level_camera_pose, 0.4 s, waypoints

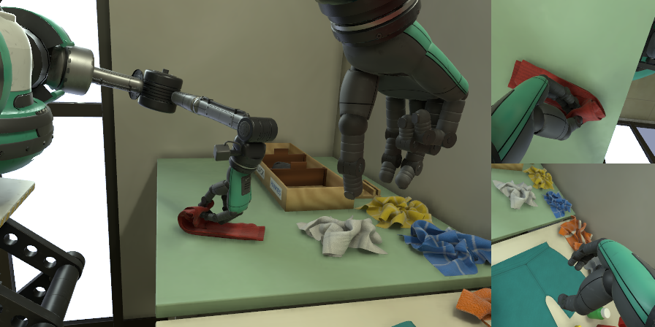R 122 98 339, -1 100 1, 78 0 63, 49, tips 15 15 125, 23 79 126, 6 79 126, -10 40 66, -22 39 59. L -75 324 808, -72 51 47, -43 -86 27, 1, tips 16 -39 124, 23 -57 125, 7 -55 124, -10 -43 56, -22 -41 51. Base. Camera 377, 1 26 97, 100 -4 0
R530525335499600501578500563049t500500500i500500500m500500500r500500500l500500500 L481581452428551547457414527001t500500500i500500500m500500500r500500500l500500500 B500500500

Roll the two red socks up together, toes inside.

R530525335499600500578500563049l500499499 L486582450426554540452416525000t502475489i498513494m498509495r500501500l501501501
